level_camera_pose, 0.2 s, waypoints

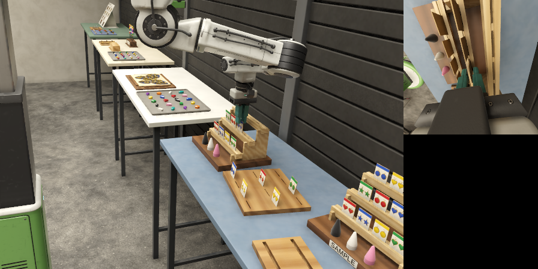R 181 519 1423, 0 100 0, 94 0 35, 14. Base. Camera 671, 2 38 92, 100 -5 0
R545630606500600500594500535014 B500500500

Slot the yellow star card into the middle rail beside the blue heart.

R545626605500600500594500535014
